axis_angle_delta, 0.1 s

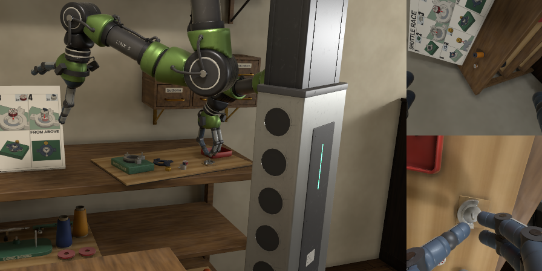R 369 -307 58, -8 0 -100, -100 4 7, 8, tips 0 -13 145, 12 12 147, -12 12 146. L 451 300 310, 77 0 -64, -64 0 -77, 126, tips 0 75 145, 12 -74 147, -12 -74 147. Base. Camera -605 1052 512, 58 -78 -23, -80 -60 5

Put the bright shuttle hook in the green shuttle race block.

right position: 0.0 0.2 -0.1; rotation: 0.20 -0.12 -0.97 1.2; gripper: 0.8; thumb: 0.0 0.0 0.0; index: 0.0 0.0 0.0; middle: 0.0 0.0 0.0
left position: 0.0 0.0 0.0; rotation: -0.33 0.94 -0.04 0.1; index: 0.0 0.0 0.0; middle: 0.0 0.0 0.0
base: 0.0 0.0 0.0
